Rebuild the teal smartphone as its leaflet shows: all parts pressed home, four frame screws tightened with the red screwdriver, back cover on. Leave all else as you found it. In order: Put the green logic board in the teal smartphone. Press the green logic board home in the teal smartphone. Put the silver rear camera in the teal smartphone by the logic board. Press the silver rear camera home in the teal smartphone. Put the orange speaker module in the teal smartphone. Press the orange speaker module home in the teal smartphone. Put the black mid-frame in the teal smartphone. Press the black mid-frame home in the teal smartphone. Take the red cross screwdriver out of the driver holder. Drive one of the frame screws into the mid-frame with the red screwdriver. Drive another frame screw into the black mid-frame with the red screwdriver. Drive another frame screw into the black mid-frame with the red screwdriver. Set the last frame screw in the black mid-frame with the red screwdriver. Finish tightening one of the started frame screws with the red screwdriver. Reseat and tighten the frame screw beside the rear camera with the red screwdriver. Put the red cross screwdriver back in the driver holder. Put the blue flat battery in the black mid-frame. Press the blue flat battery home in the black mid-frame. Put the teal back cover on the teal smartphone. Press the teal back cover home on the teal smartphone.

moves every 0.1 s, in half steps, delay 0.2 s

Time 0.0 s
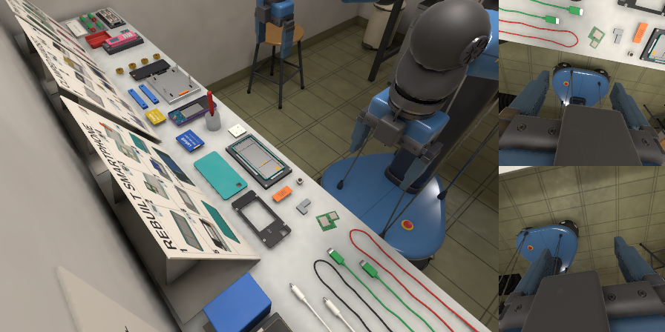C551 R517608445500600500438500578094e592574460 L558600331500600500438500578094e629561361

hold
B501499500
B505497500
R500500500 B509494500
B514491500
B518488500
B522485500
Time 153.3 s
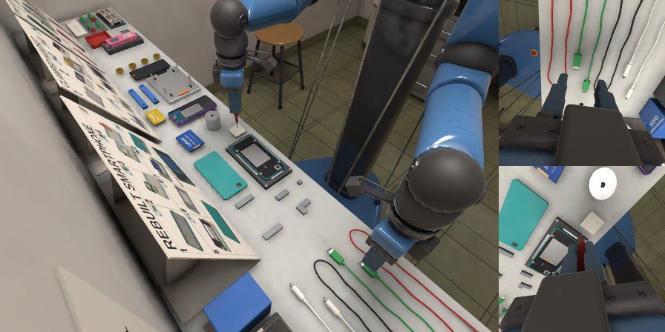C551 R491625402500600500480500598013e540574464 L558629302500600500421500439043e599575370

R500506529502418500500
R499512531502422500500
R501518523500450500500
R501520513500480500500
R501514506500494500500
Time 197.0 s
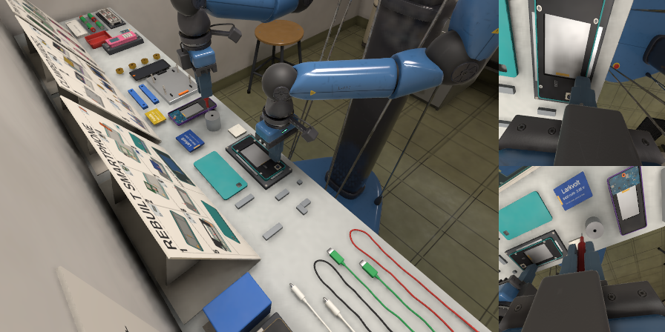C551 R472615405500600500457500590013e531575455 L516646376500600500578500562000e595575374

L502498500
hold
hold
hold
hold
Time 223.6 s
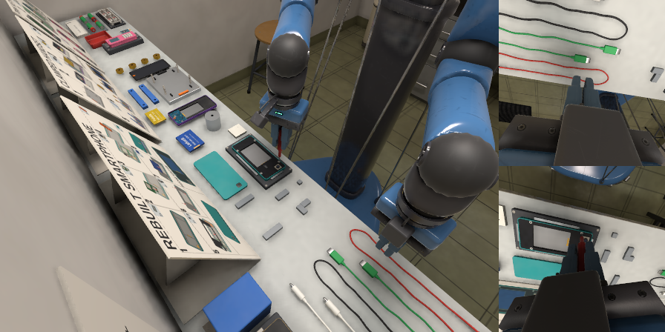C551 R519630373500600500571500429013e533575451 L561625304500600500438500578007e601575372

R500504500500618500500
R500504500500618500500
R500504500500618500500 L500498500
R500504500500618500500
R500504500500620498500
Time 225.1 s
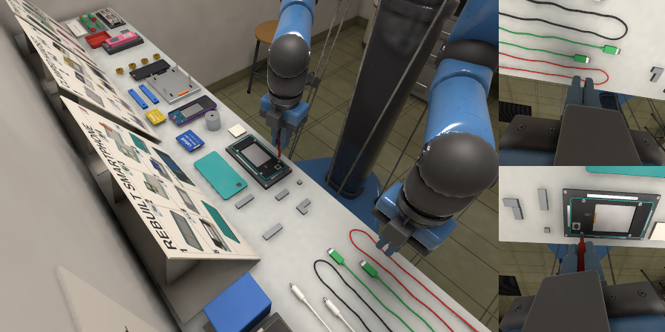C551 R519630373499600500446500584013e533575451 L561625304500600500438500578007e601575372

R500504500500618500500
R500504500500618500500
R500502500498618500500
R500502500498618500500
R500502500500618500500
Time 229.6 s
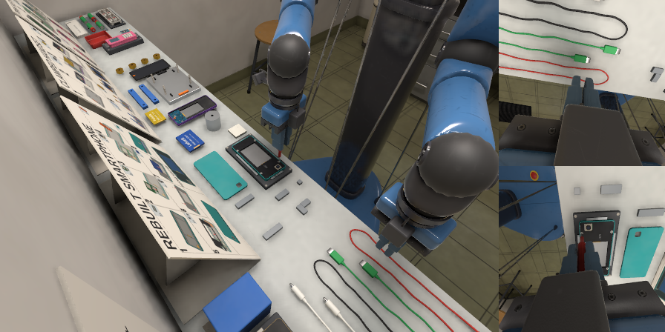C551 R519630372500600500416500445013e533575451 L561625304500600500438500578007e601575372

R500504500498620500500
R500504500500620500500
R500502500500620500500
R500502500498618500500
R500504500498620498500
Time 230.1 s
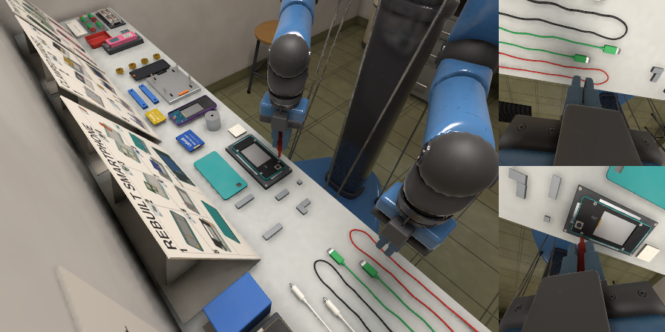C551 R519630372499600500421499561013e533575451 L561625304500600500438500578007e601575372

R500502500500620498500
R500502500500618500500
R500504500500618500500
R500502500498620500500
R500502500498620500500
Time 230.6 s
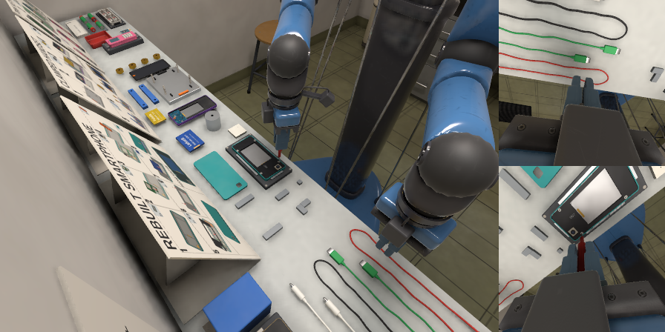C551 R519630372500600500510500599013e533575451 L561625304500600500438500578007e601575372

R500502500500618500500
R500502500500618500500
R502502500500618500500
R502502500500610500500
R500494500500568500500
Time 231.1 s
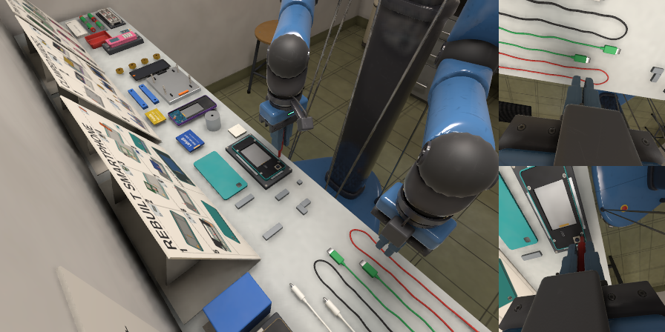C551 R519630373500600500597500524013e533575451 L561625304500600500438500578007e601575372

R500488500500524500500
R500490500
hold
R500498500
hold
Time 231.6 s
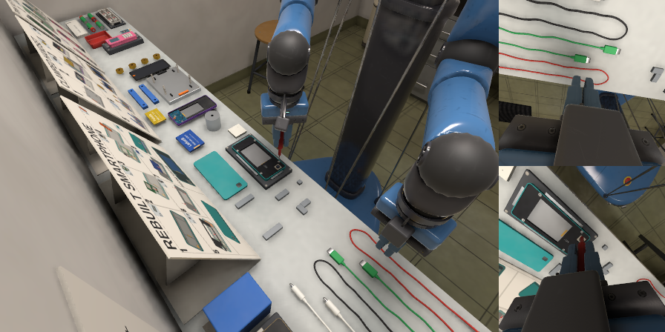C551 R519628373500600501600500504013e533575451 L561625304500600500438500578007e601575372

R500500500500492500500
R500504500500450500500
R500506500500406500500
R500504500500388500500
R500502500500384500500
R500500500500382500500
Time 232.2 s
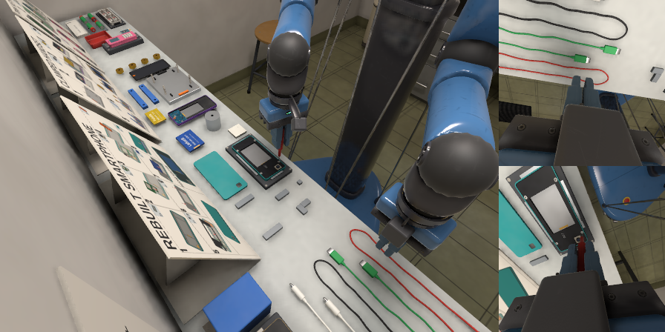C551 R519629372500600500574500568013e533575451 L561625304500600500438500578007e601575372

R500500500500382500500
R500500500500384500500
R500498500500382498500
R500498500500382498500
R500500500500382500500
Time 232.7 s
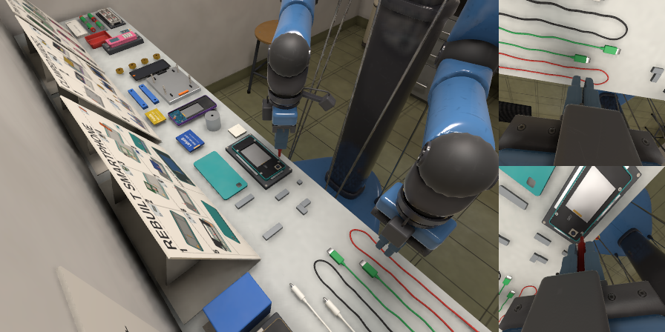C551 R519629372500600500471500596013e533575451 L561625304500600500438500578007e601575372

R502500500500382500500
R502500500500382500500
R500498500500384500500
R500498500500382500500
R500500500500382500500
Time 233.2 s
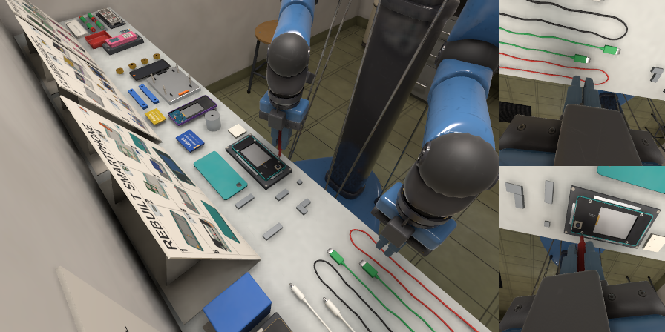C551 R519629372500600500404500526013e533575451 L561625304500600500438500578007e601575372

R500500500500384500500
R500500500500384500500
R502500500500382500500
R502498502500382500500
R500498502500382500500
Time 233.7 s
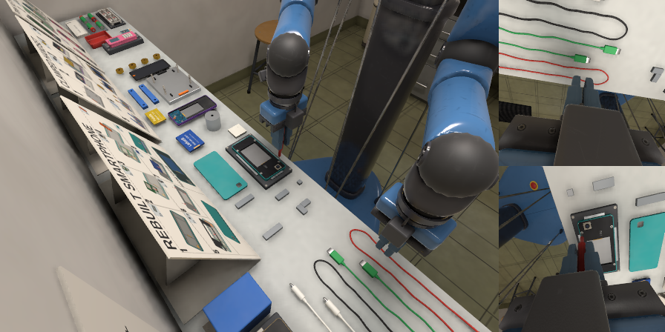C551 R519629372500600500443500418013e533575451 L561625304500600500438500578007e601575372

R500500500500382500500
R500500500500390500500
R500504500498432500500
R500508500498486500500
R500506500500546500500
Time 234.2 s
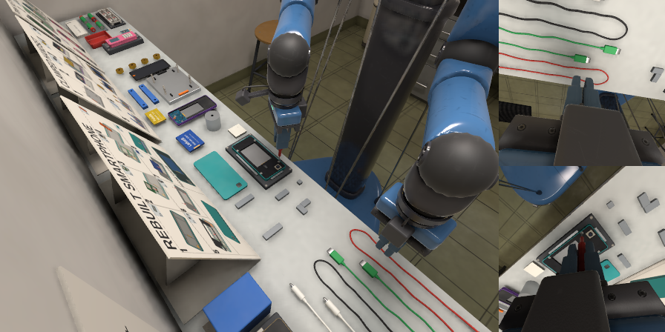C551 R519630373500600500525500403013e533575451 L561625304500600500438500578007e601575372

R500504500500594500500
R500504500500614500500
R500504500500618500500
R500502500500620500500
R500502500500620500500
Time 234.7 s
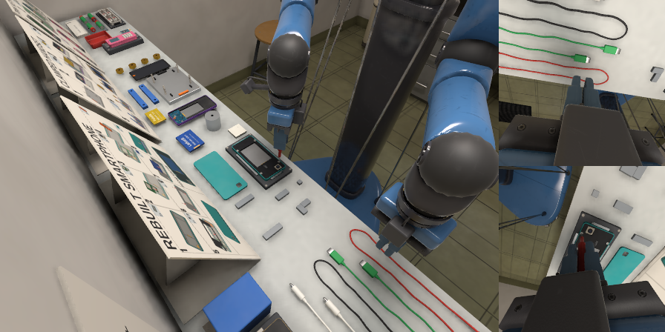C551 R519630372500600500439500421013e533575451 L561625304500600500438500578007e601575372

R500504500500620498500
R500504500500620498500
R500502500500620500500
R502502500500620500500
R500504500500620500500
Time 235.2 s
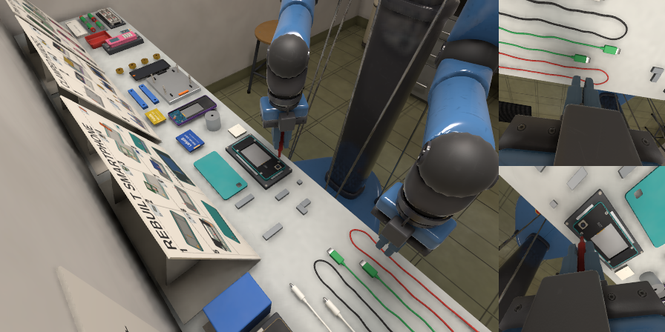C551 R519630372500600500402500521013e533575451 L561625304500600500438500578007e601575372

R500504500498620500500
R500502502498620500500
R500502500500618500500
R500502500500618500500
R500502500500618500500
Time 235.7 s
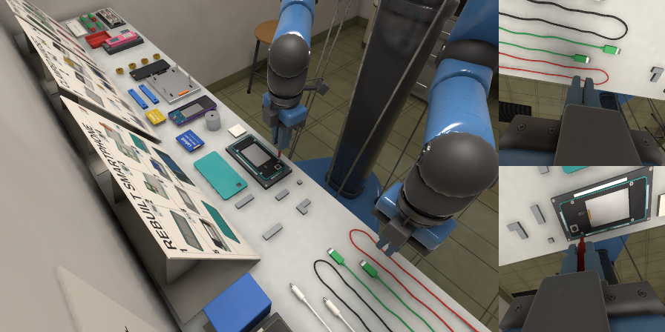C551 R519630372499600500466500594013e533575451 L561625304500600500438500578007e601575372

R500502500498620500500
R500502500498620500500
R500502500500618500500
R500502500500618500500
R500502500500620500500
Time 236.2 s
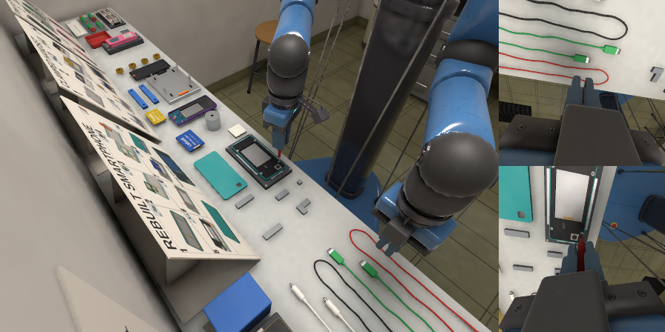C551 R519630373500600501577500563013e533575451 L561625304500600500438500578007e601575372

R500502500500612500500
R502494500500568500500
R502486500498524500500
R500488500
hold
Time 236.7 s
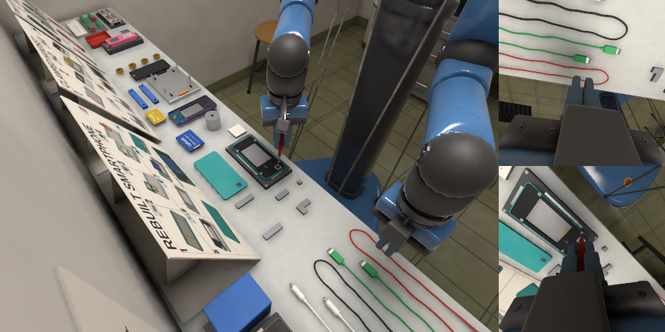C551 R519628373500600500600500504013e533575451 L561625304500600500438500578007e601575372

hold
R500504500502450500500
R500508500500400500500
R500506500500384500500
R500502500500384500500
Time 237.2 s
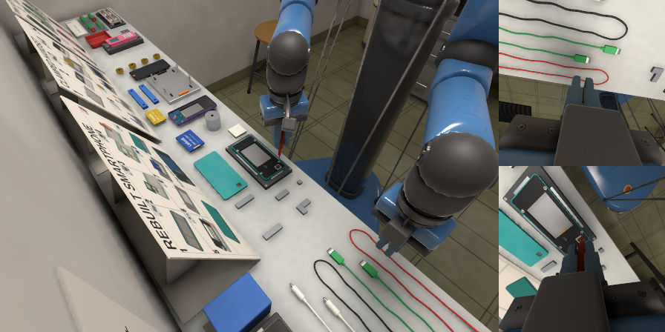C551 R519629373500600500592500540013e533575451 L561625304500600500438500578007e601575372

R500500500500384500500
R500500500500382500500
R500498500500382500500
R500498500500382500500
R500500500500382500500
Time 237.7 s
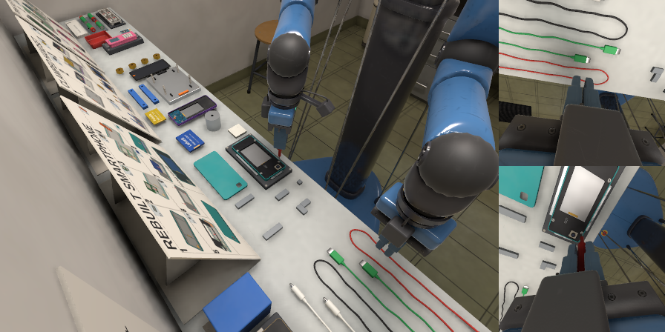C551 R519629373500600500504500600013e533575451 L561625304500600500438500578007e601575372

R500500500500382500500
R500500500500384500500
R500500500500384500500
R502500500500382500500
R502498500500382500500
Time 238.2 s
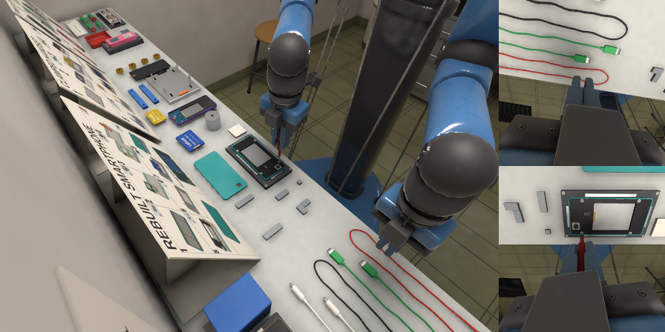C551 R519629372500600500407500537013e533575451 L561625304500600500438500578007e601575372

R500498500500382500500
R500500500500382500500
R500500500500382500500
R500500500500382500500
R500500500500384500500
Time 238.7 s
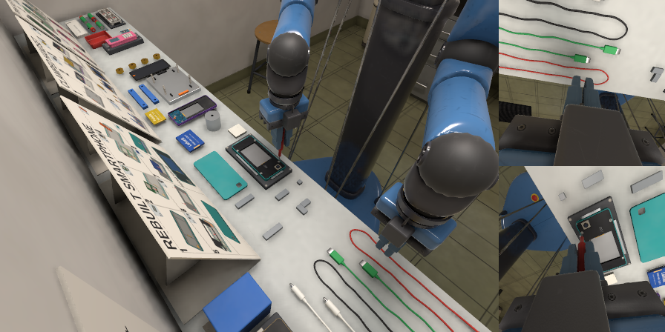C551 R519629372500600500420500441013e533575451 L561625304500600500438500578007e601575372

R500498500500382500500
R500498500500382500500
R500500502500390500500
R500504502500432500500
R500508500500486500500
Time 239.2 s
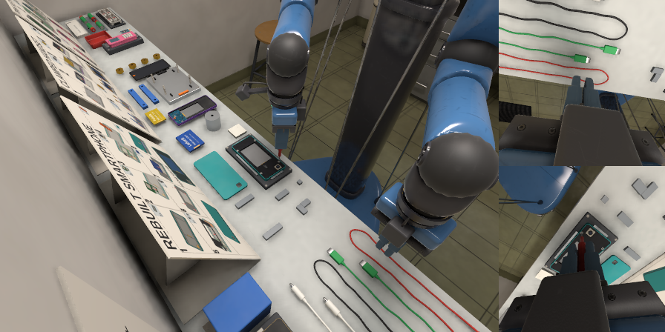C551 R519629373500600500516500401013e533575451 L561625304500600500438500578007e601575372

R502506500500546500500
R502504500500594502500
R500504500500614500500
R500504500500620500500
R500504500500620500500
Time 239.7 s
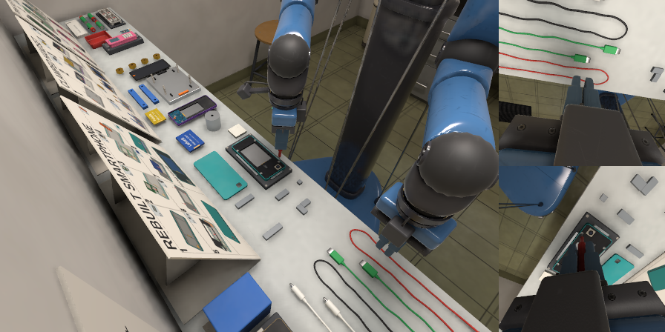C551 R519630373500600500458500409013e533575451 L561625304500600500438500578007e601575372

R500504500500620500500
R500504500500620500500
R500504500500620500500
R500504500500620500500
R500504500500620500500
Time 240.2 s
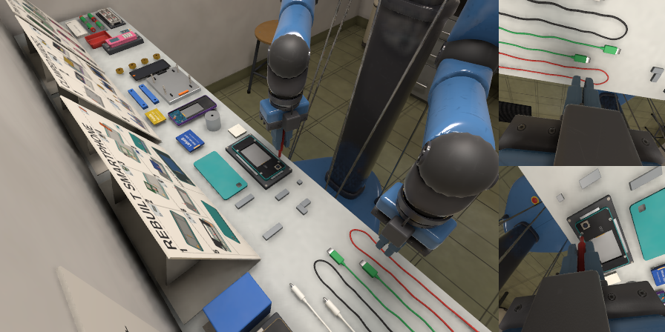C551 R519630372500600500400500498013e533575451 L561625304500600500438500578007e601575372

R500504500498620500500
R500504502498620500500
R500504500500620500500
R500504500500620500500
R500504500500620500500
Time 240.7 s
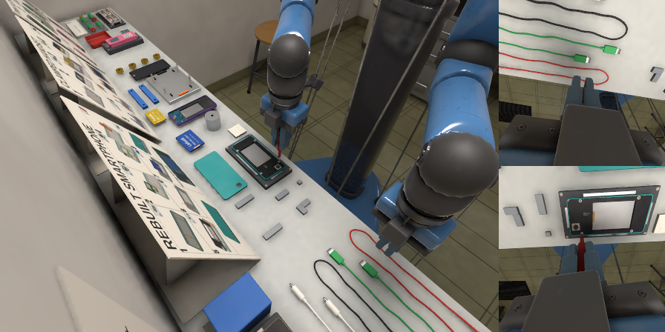C551 R519630372499600500445500584013e533575451 L561625304500600500438500578007e601575372

R500504502498620500500
R500504502498620500500
R500504500500620500500
R500504500500620500500
R500504500500620500500
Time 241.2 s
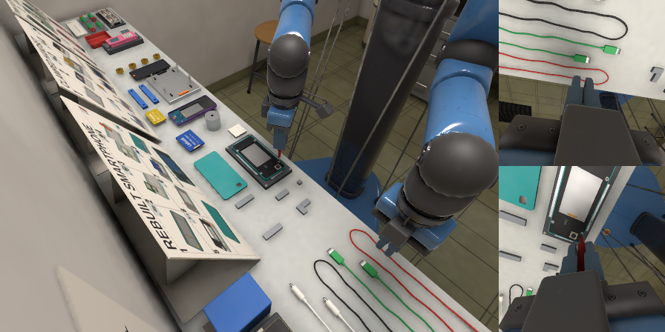C551 R519630373499600501561500579013e533575451 L561625304500600500438500578007e601575372

R500502500498620500500
R500502500498612500500
R500494500500570500500
R500486500500526500500
R502488500
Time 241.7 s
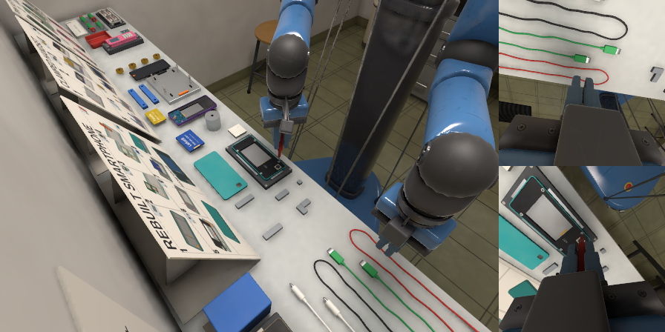C551 R519629373500600500600500505013e533575451 L561625304500600500438500578007e601575372

hold
hold
hold
R498504500500450500500
R498508500500400500500
R500506500500384500500
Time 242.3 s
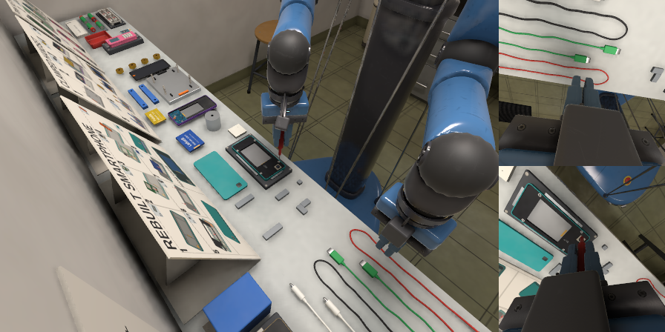C551 R519628373500600500600500509013e533575451 L561625304500600500438500578007e601575372

R500502500500384500500
R500500500500384500500
R500500500500382500500
R500500500500382500500
R500498500500382500500
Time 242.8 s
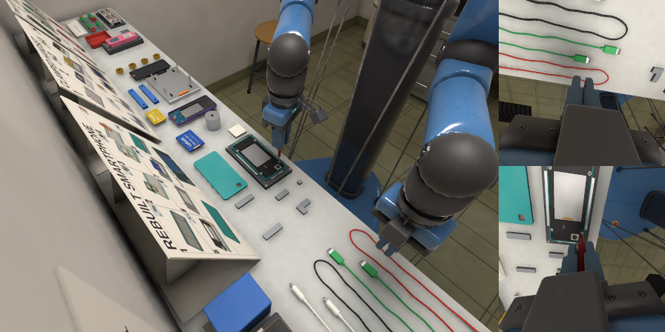C551 R519629373500600500537500593013e533575451 L561625304500600500438500578007e601575372

R500498498500384500500
R502500498500382500500
R502500500500382500500
R500500500500384500500
R500500500500382500500
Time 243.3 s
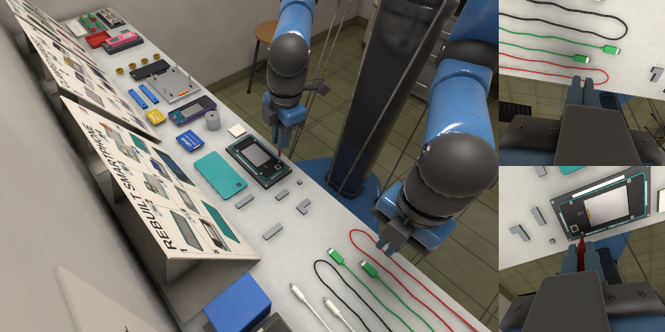C551 R519629372500600500432500573013e533575451 L561625304500600500438500578007e601575372

R500500500500382500500
R500498500500382500500
R500498500500382500500
R502500500500382500500
R502500502500384500500
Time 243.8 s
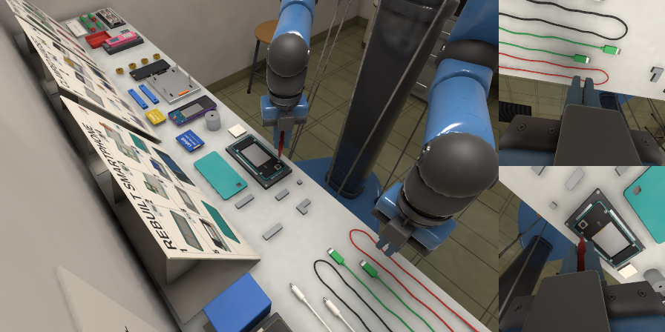C551 R519629372500600500408500460013e533575451 L561625304500600500438500578007e601575372

R500498502500382502500
R500498500500382502500
R500500500500382500500
R500502500500392500500
R500504500500432500500
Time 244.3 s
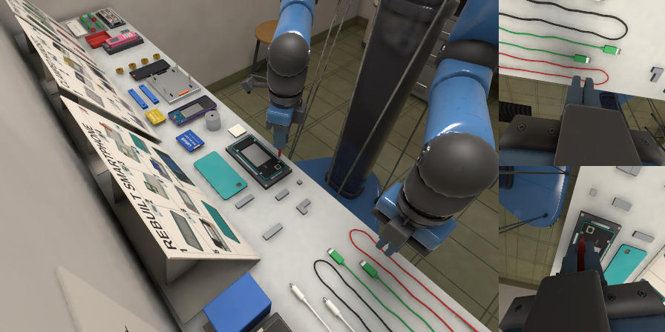C551 R519629373500600500496500400013e533575451 L561625304500600500438500578007e601575372

R500506502500484500500
R500504500500546500500
R500504500500594500500
R500504500500616500500
R500504500500620500500
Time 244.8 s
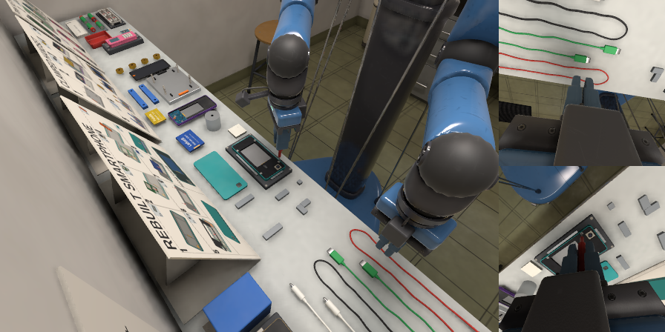C551 R519630372500600500491500400013e533575451 L561625304500600500438500578007e601575372

R500504500500620500500
R500504500500620500500
R500504500500620500500
R500504500500620498500
R500504500498620498500
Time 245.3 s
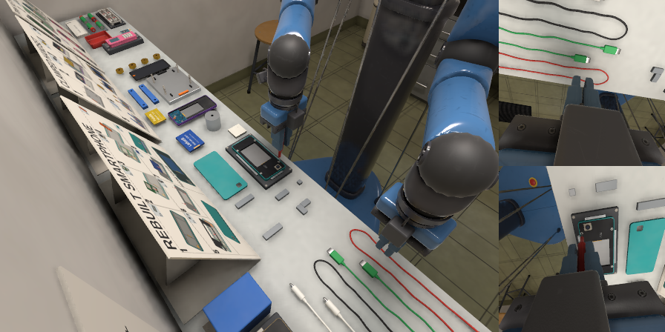C551 R519630372499600500406499465013e533575451 L561625304500600500438500578007e601575372

R500504500500620500500
R500504500500620500500
R500504500498620500500
R500504500498620500500
R500504500500620500500
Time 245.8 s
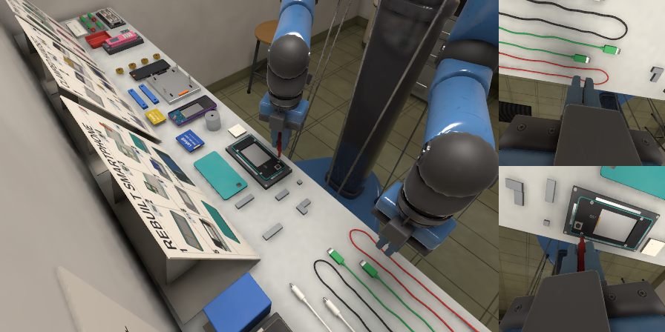C551 R519630372499600500428500570013e533575451 L561625304500600500438500578007e601575372

R500504500500620500500
R500504500498620500500
R500504500498620500500
R500504500498620500500
R500504500498620500500
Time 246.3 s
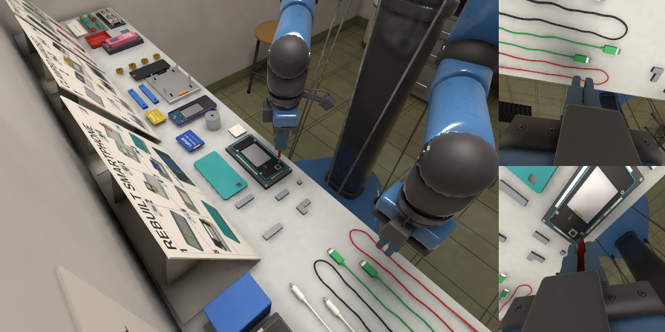C551 R519630372499600500521500598013e533575451 L561625304500600500438500578007e601575372

R500504500498620500500
R500504500500620500500
R500502500500612500500
R500494500500570500500
R500486500500526500500
